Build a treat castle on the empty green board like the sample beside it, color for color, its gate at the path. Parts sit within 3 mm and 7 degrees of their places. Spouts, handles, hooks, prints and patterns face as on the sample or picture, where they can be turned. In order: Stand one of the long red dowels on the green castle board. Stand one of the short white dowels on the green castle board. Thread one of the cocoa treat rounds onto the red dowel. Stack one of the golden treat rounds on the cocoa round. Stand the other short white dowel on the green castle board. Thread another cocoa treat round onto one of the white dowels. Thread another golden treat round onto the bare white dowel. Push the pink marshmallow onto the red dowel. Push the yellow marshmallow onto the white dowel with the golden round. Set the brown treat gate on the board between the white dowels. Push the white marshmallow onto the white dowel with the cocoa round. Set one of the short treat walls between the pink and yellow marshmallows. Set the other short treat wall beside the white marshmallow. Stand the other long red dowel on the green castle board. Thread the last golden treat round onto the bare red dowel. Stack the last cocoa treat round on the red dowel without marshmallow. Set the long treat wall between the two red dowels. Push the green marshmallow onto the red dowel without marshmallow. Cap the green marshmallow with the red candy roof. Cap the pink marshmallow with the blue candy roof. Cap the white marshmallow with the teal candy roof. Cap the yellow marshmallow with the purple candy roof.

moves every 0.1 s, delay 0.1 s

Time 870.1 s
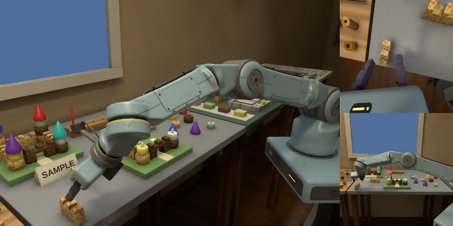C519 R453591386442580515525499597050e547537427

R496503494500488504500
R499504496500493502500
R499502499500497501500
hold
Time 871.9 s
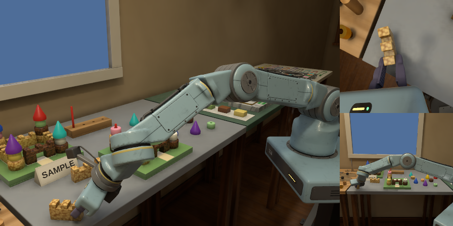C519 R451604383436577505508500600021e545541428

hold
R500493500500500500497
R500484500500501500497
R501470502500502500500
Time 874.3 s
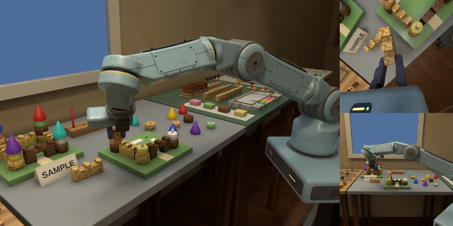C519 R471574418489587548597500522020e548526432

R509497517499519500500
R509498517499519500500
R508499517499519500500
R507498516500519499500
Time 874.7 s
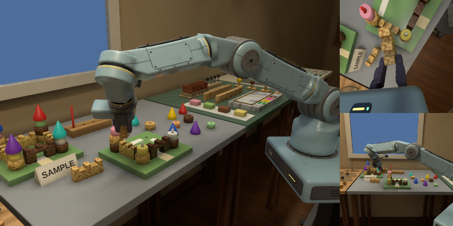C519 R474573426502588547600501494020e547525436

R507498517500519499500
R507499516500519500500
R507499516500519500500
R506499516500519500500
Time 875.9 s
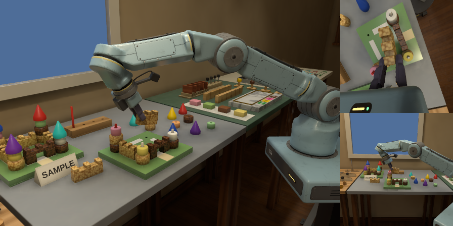C519 R483572447540587528556501417020e542524451

R504501516501519498500
R504501515501519498500
R504501515501519498500
R502502515500519498500
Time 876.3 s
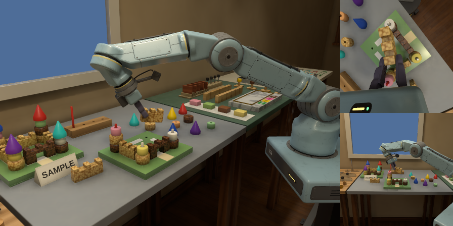C519 R484573453548586518534501406020e540524456

R503502515500519498500
R503502514501518497500
R502501513501517497500
R501501509500511498500
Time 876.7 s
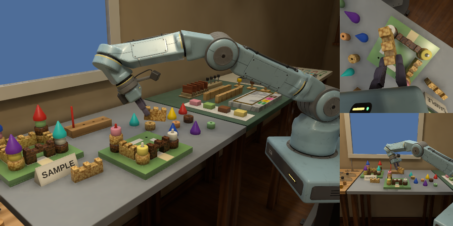C519 R485574459554584504507501400020e539524462

hold
R500500499
hold
R500500501500501500500
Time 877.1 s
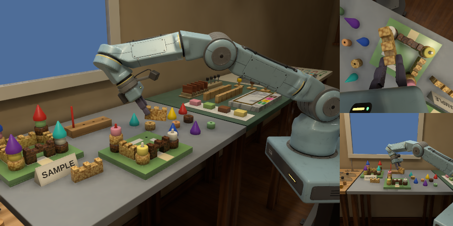C519 R485574461555584500500500400020e539524465

R501501506500508499500
R501502512500515498500
R501502515500519497500
R502502514499519497500
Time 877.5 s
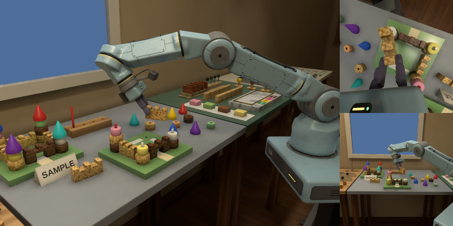C519 R486574464556583492485500401020e538524467

R501503514499519497500
R501503514499519497500
R501505514499519497500
R501508514499518497500
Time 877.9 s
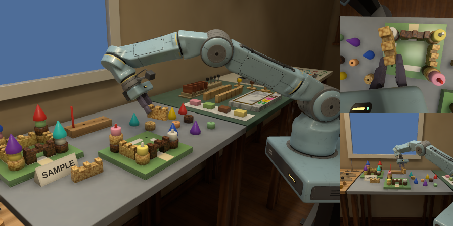C519 R486576471554579472454500411020e539523475

R500514513499516497500
R500518510499513498500
R500515505499507499500
R500510501
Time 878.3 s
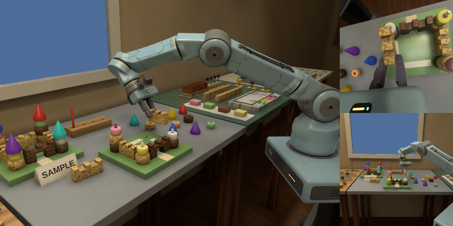C519 R486583476550577461438501422020e538524478

R500505500500501500500
hold
hold
hold
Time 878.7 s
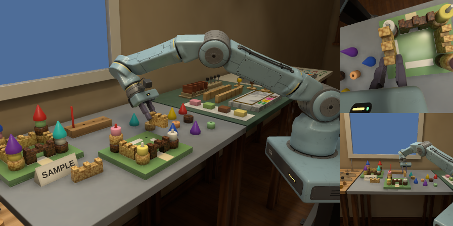C519 R486584476550577460437501422020e538524477

hold
R500506499500500501500
R500513499
R500518499500501501500
R500521500
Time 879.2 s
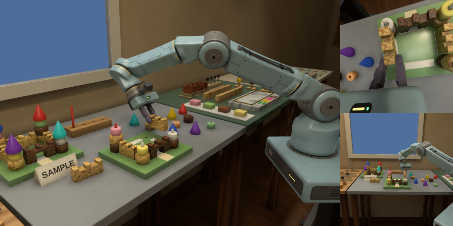C519 R486589475549578460437500422020e537526476

R501521500
R501521500
R500517500
R500512500
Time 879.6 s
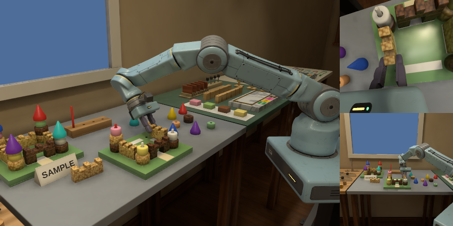C519 R486597475548578460437500423020e536529476

R500506500
hold
hold
hold
R500500500500500500511
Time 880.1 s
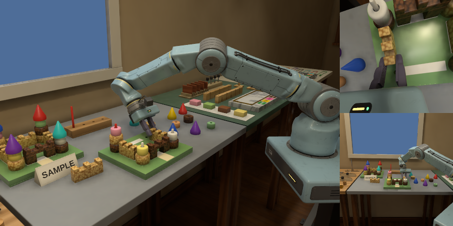C519 R486599475548578460437500423020e535530476

hold
hold
hold
R499500500
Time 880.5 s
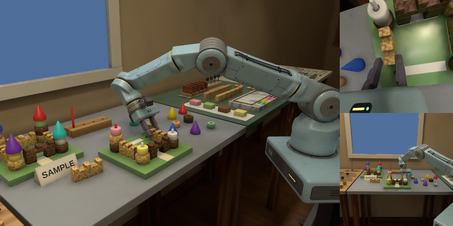C519 R486599475548578460437499423031e535530476

R498499499
R498494498
R499488499
R496482501500502500500
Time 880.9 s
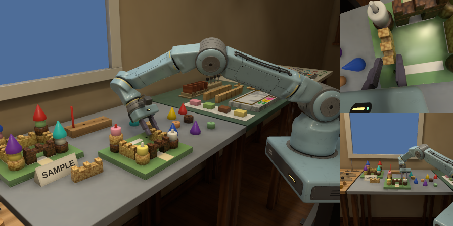C519 R486597475548578460437500423031e535530476

R490478503499506499500
R481479505498511498491
R472484508498515498500
R470489509497518498500
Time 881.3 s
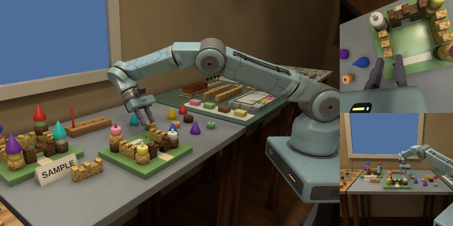C519 R480588476545576453428500431023e535531480

R474492508497519498500
R479494506496519498500
R481495505496519498500
R483495505496519498500
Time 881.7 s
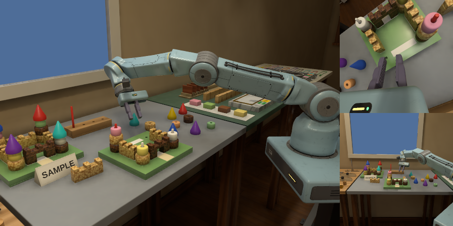C519 R468585480530572438410500456022e532544491

R483495505496519499500
R481495505496519499500
R480495505497519499500
R479496506497519499500
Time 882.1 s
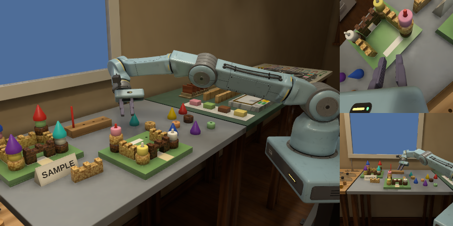C519 R461583481512568428401500483022e532545495

R478496506496519500500
R477497506496519500500
R477496506496519500500
R476496507496519501500
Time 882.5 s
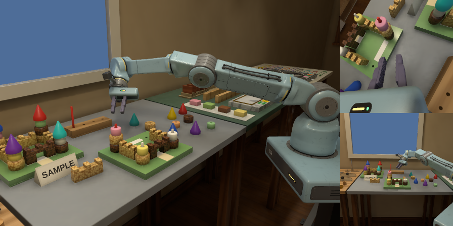C519 R452581484494564424400500508022e533546497

R475496508497519501500
R474497508497519501500
R474497508497519502500e500499497
R475497508497519502500e499497495
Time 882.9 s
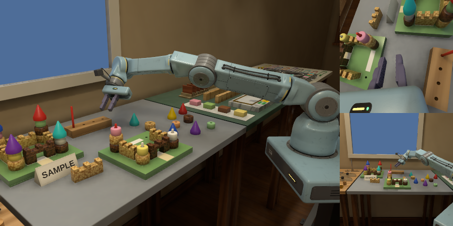C519 R441579487471560425407500536022e533546499

R475496508497519502500e499497496
R474497509497519502500
R475498509497519502500
R477498508498519503500
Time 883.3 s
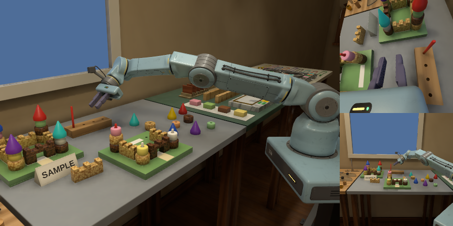C519 R429578491447555435423501564022e533546497

R479497507498519503500
R480497507498519503500
R482498508499519503500
R484498507499519503500
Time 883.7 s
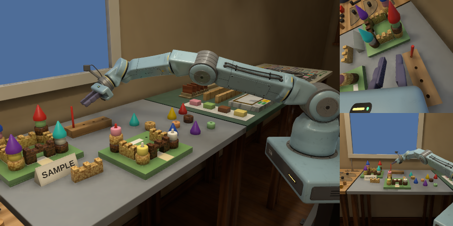C519 R420576495428550451444500583022e533541492

R484498506499519503500
R485498506499518503500
R485498507499519504500
R486498507500519504500
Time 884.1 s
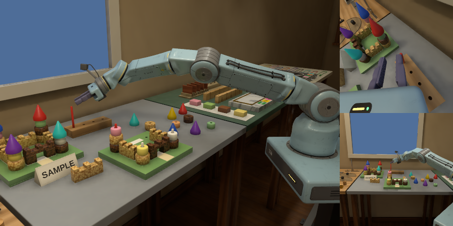C519 R413575498415544472470501595022e533539486

R486500507500518503500
R488502505500515503500
R493504503501509502500
R497503501501505501500
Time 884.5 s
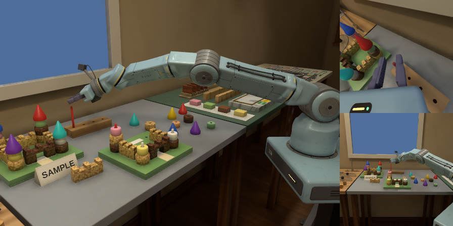C519 R409575500409541490490501599022e532541482

hold
hold
hold
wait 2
R500504499
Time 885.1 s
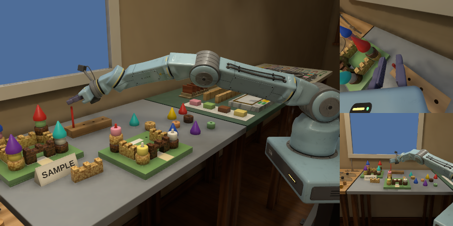C519 R408576501409540493492500600022e532541481

R500509499
R500516499
R500519498
R500515496
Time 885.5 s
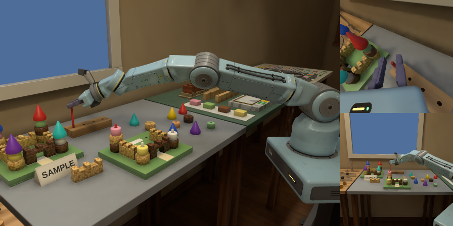C519 R408581500409540493492500600022e531543481

R500508496500500500478e499504494
R501503497
hold
R500500500
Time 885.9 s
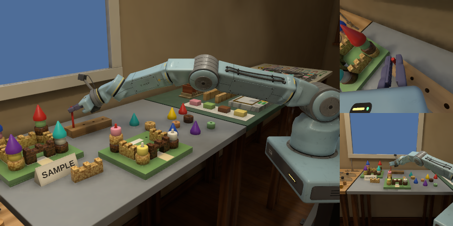C519 R408584498409540493492500600007e531544480

hold
hold
hold
R500493500
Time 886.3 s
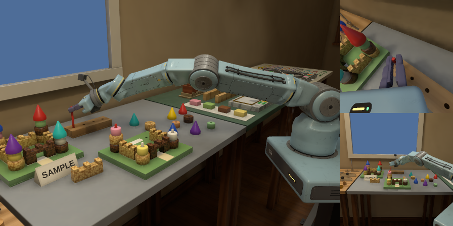C519 R408584498409540493492500600006e531544480

R500486500
R501479499
R504477498
R514479494500499500500
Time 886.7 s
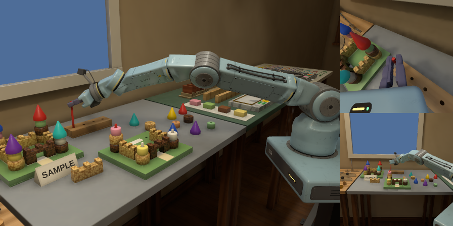C519 R409577498409540493492500600006e532542479

R525485490500498500500
R534491486500498499500
R540497484500498499500e522454485
R544500481500497500500e524458484
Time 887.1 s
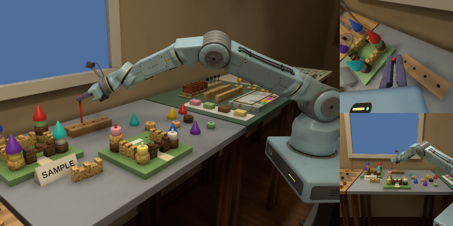C519 R420571494409540491490500600006e538525474

R548501480500495500500e524462481
R551502479500493499500
R553502479500490499500
R552502479500486500500
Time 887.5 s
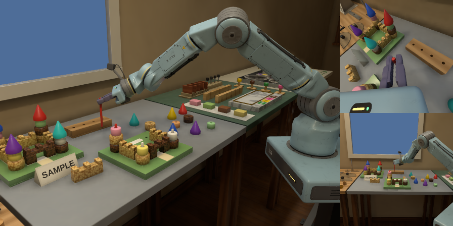C519 R444572484410540481480500598006e551504466

R551502478500483500500
R551502478500482500500
R548503479500481500500
R543503481500481500500
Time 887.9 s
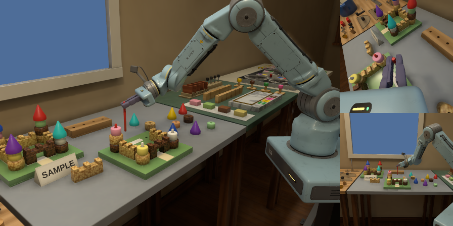C519 R464572476416540462459499591006e558496467

R536504484500484500500
R527505488500488500500
R517506493500492500500
R507505498
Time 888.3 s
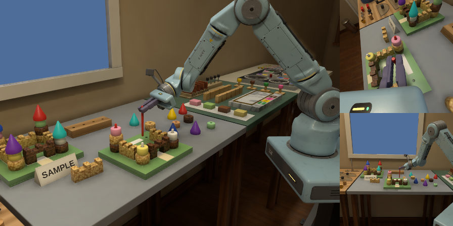C519 R478574470426540446441499581006e562492472

R502503499
R500501500500499500500
R500500500
hold
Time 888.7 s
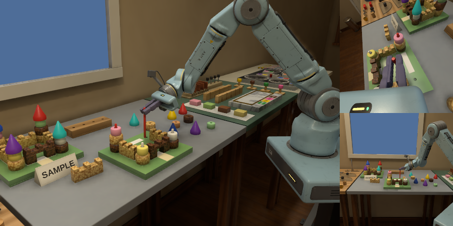C519 R479575470427540444439499579006e562492473

hold
R500500505
R500500511
R499501519500500499500
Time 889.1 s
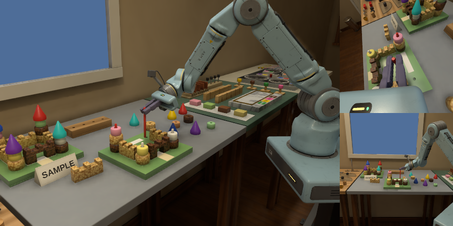C519 R479575471427540444439499579006e562492473

R499503524501500499500
R499505525
R500506522
R500507514
